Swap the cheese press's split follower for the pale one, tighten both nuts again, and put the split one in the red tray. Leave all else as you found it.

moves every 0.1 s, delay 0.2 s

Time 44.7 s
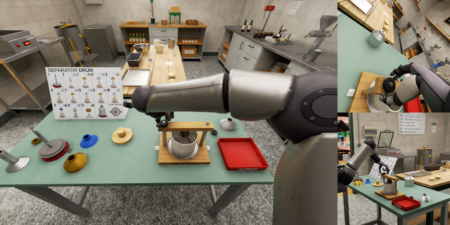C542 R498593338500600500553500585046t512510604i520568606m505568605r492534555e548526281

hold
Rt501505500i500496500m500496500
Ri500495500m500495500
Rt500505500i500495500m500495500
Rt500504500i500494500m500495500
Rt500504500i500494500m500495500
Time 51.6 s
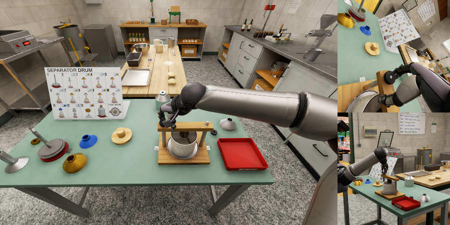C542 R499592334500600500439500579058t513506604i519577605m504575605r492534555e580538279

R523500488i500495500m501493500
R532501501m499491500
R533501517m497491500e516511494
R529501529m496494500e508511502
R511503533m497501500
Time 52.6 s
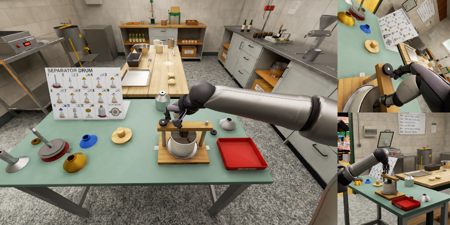C542 R505591337500600500439500579052t513506604i517570605m505571605r492534555e581540279

R494500472i501499500m501500500e500491492
R509501475i500496500m501496500e511497488
R523501488i500495500m501493500
R532501501i500497500m499491500
R533501517m498491500
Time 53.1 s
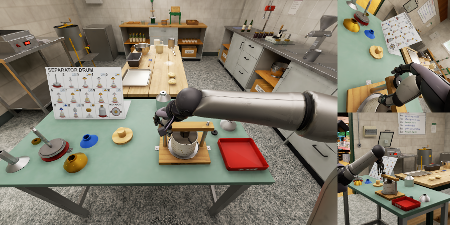C542 R500591327500600500438500579058t513505604i520574605m508578605r492534555e584538276

R528501529m495495500
R511503533
R494503530m498502500
R479503517i499509500m500504500
R470503505i501514500e476492514
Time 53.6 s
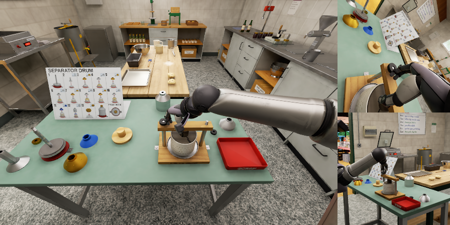C542 R508591336500600500439500579047t513505604i519563605m505569605r492534555e585541277

R471502501i502514500
R479501504i503505500
R492500507i501499500
Ri500495500
hold
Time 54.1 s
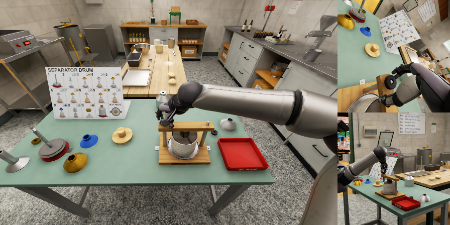C542 R498591338500600500439500579057t513506604i520578605m505572605r492534555e578539282

hold
hold
Rt500505500i500494500m500496500
Rm500495500
Rt500505500i500494500m500495500
Rt500505500i500495500m500495500
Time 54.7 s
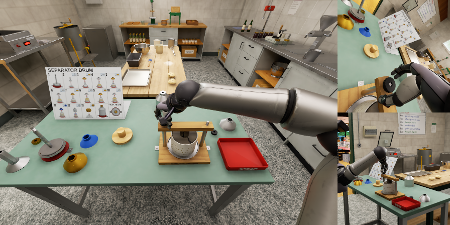C542 R498591338500600500439500579048t513509604i520569605m505569605r492534555e578539282

Ri500495500m500495500
Rt500504500i500496500m500495500
Rt500504500i500496500m500495500
Rt500504500i500496500m500495500
Rt500504500i500496500m500495500
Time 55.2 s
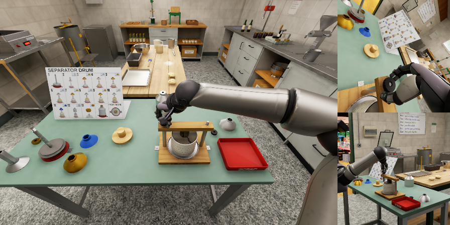C542 R498591338500600500439500579036t513514604i520563605m505563605r492534555e578539282

Rt500504500i500496500m500501500
Rt499504500i500501500m500501500
Rt500502499i501500500m500498499
Rt500506499i500497500m500495499r500500498
Rt501506499m500494499
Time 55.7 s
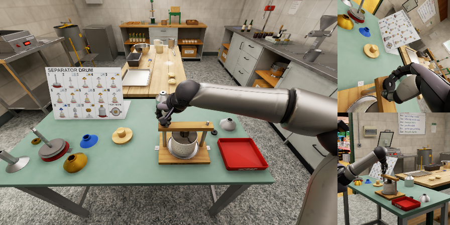C542 R498591338500600500439500579030t513518605i520560605m505561605r492534555e578539282

Rt501507499i499495499r500500497
R501500502t501508499i499495499m500494499
R502499502500497500500r500500498
R502498502500483500500t501509498r500500498
R502498502500469500500r500500498
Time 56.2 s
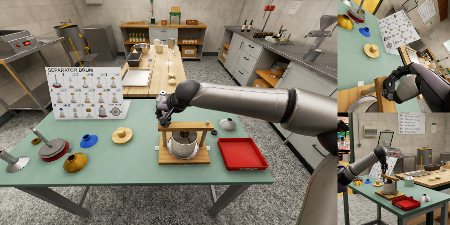C542 R498591338500600500438500579028t513518605i520559605m505559606r492534552e578540282

R502499502500471500500r500500498
Rt500510498m500494498r500500498
Rt500511498i499494499r500501498
Rr500501498
hold
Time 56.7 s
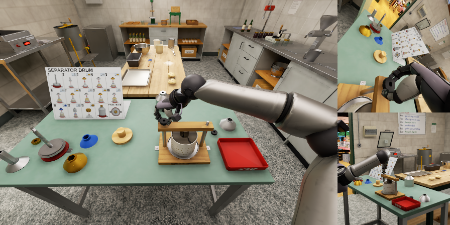C542 R498590338500600500417500556027t514519604i520559605m505559606r492535549e580546285

Rr500501499
R501499501
R501497501
R501494501
R501492501
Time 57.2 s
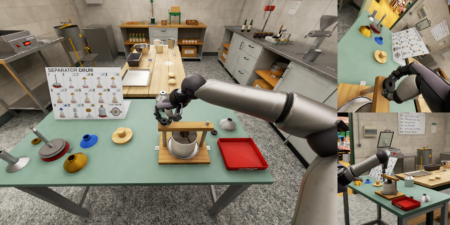C542 R498589338500600500417500556027t514519604i520559605m505559606r492536547e580546284

R501491502
R501489502e497497500
R499484503500504500500
R494478505500510500500
R483477511500518500500
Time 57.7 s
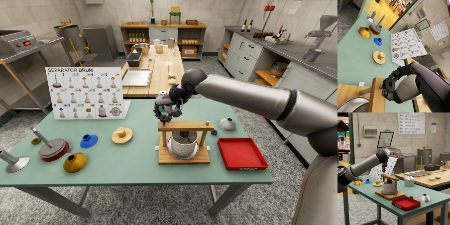C542 R498584339500600500419500559027t513519604i520558605m505559606r492536547e579545284

R472482517500525500500
R463495522500530500500e448474505
R460507524500532500500
R466524521501533500500
R474538517501534500500
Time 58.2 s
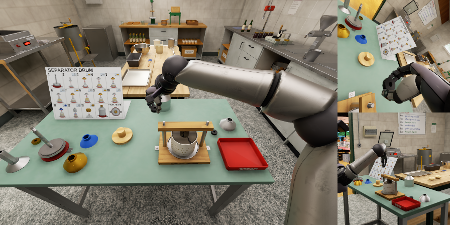C542 R484579346500600499448501586027t513519604i520558605m505559606r492536547e563535286

R484551511501533501500e451495503
R489558508501531501500e453502505
R492563507501525500500e458510508
R492564506501519500500
R492564506500511500500
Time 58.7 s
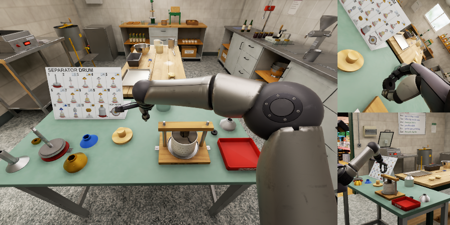C542 R477603351500600500492500600027t513519604i520558605m505559606r492536547e542534288

R493562505
R493558505e476527512
R494551504e480526510
R496541503e484522508
R499531502
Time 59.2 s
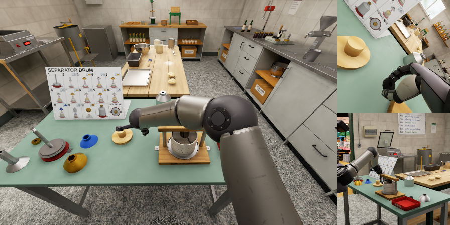C542 R473626352500600500498500600027t513519604i520558605m505559606r492536547e530545294

R500521501
R501513501
R501507501
hold
hold
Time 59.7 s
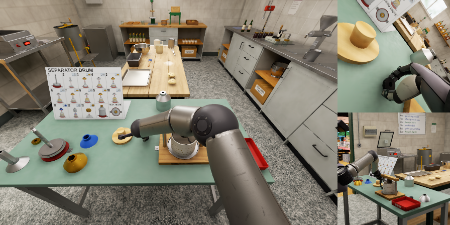C542 R473635353500600500498500600027t513519604i520558605m505559605r492536547e527550295

Rt499509499i500496499m500495499
Rt500503500i500499500m500498500
Rt500499500i500501500m500501500
Rt500498500i500502500m500502500
Rt500497500i500503500m500504500
Rt500496500i500504500m500504500
Rt500491500i500510500m500510500r500499503
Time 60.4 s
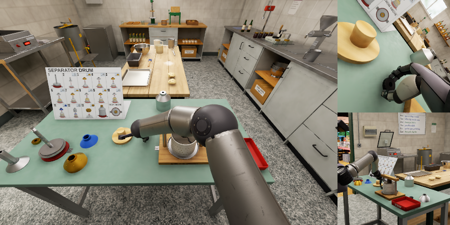C542 R473635353500600500498500600032t513516605i520560605m505561606r492536547e527550295

Rt500493500r500498505
Rr500498506
Rr500499505
R501500501
R501497501
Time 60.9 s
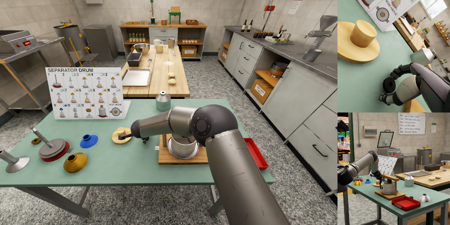C542 R473635353500600500498500600049t513508605i520570605m505571606r492534553e527550295

R501491501
R504480500r500500501
R507468499
R511456498e517474489
R515448497e522471487
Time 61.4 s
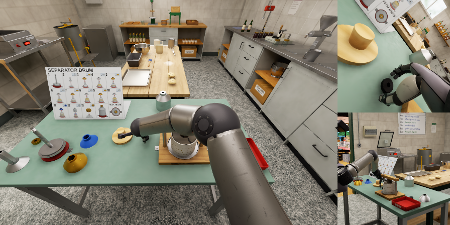C542 R474629352500600500498500600050t513508605i520570605m505571606r492533555e529546294

R517443496500500501500e526470485
R519441496500500502500e527470483
R520440496500500504500e530473482
R521441496499500507500e534477481
R524444495499500511500e540481481
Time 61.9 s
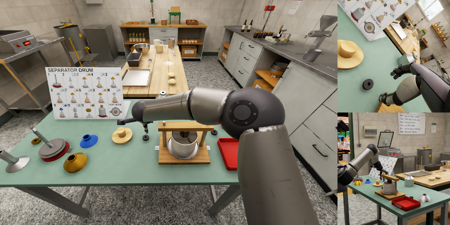C542 R480607351499600501498499600050t513508605i520570605m505571606r492534556e542533288

R528450493499500514500e546486480
R537463491500500516500e554491478
R546476488499500516500e560498476
R555490486499500516500e565506473
R560500485499500516500e567514470
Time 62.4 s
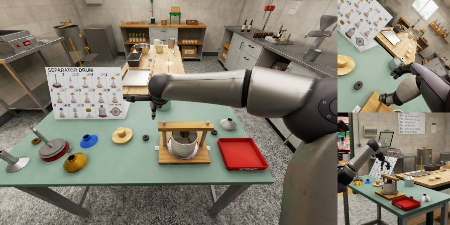C542 R491584347480598500499499600050t513508605i520570605m505571606r492534556e565528279

R559508485499500516500e565522469
R554510486500500515500e558527469
R542511489499500511500e544525474
R530509492499500508500
R516506497
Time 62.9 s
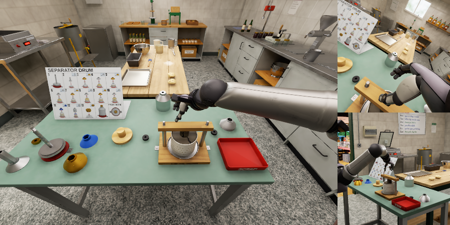C542 R515584341457591500499499600050t513508605i520570605m505571606r492534556e592538266

hold
R503501501
hold
hold
hold
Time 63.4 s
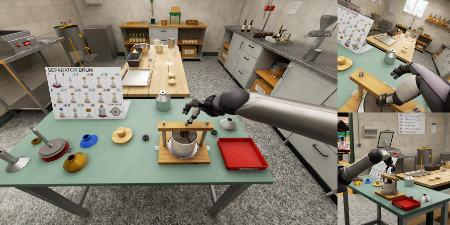C542 R520586339453588499499500600050t513508605i520570605m505571606r492534556e596541264

hold
R501505502
R501509502
R501516502
R501520501
R501523501
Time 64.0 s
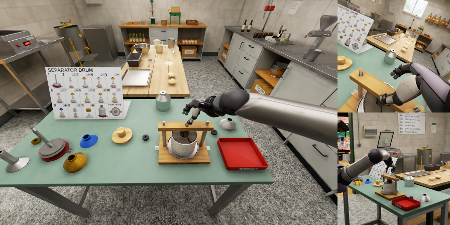C542 R520587339453588499499500600050t513508605i520570605m505571606r492534556e596542264

R501522501
R501518502
R501513502
R501508501
hold
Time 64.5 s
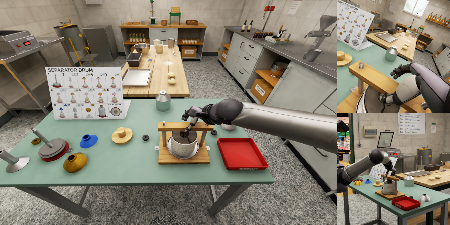C542 R520596339453588499499500600050t513508605i520570605m505571606r492534556e595543266

hold
hold
Rt499503500i500496500m500495500
Rt499504500i500495500
Rt500504500m500494500
Rt500504500i500495500m500494500
